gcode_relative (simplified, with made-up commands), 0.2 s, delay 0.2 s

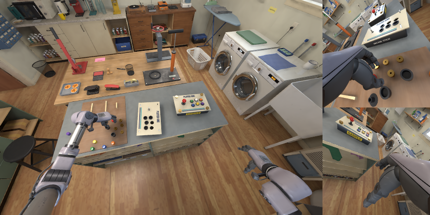R 399 -420 194, 0 0 -100, 100 0 0, 96, tips 15 -12 123, 26 105 124, 5 106 125, -16 106 122, -40 102 103. L 492 465 86, 0 0 -100, -75 66 0, 41, tips 15 -19 124, 23 -75 125, 5 -75 125, -11 -40 65, -27 -38 59. Base. Head 11 57. Camera 228 14 855, 53 11 -84, 20 -98 0

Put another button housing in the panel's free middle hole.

T2 G91 G1 X-3.3 Y9.8 Z-5.0 A0.0 B0.0 C0.0 S40.9
